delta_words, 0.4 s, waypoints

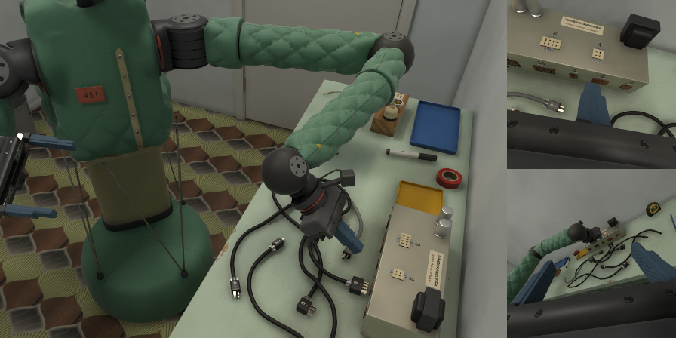R -321 481 517, 99 7 -8, -10 42 -90, 110. L 202 661 520, 68 67 -29, -39 0 -92, 0. Camera 771, 0 66 75, 100 -1 0

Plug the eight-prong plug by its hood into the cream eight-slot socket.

R right 30 down 13 near 1 tipleft 5 close 57 L up 24 away 34 tipaway 0 open 36
